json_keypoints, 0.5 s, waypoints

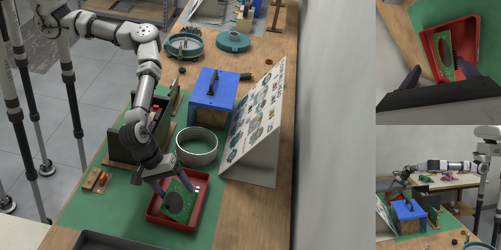R 876 -270 75, 56 10 -82, -80 -16 -57, 90. Base. Camera 1191 -964 967, -30 71 -64, 90 44 7
{"arm": {"points": [808.6, -282.2, 173.0, 920.4, -260.9, 106.2, 832.3, -278.7, 43.3]}, "base": [0.0, 0.0, 0.000]}

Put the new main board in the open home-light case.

{"arm": {"points": [751.7, -290.3, 256.8, 860.9, -269.6, 185.6, 770.4, -287.4, 126.2]}, "base": [-0.1, 0.0, 0.000]}
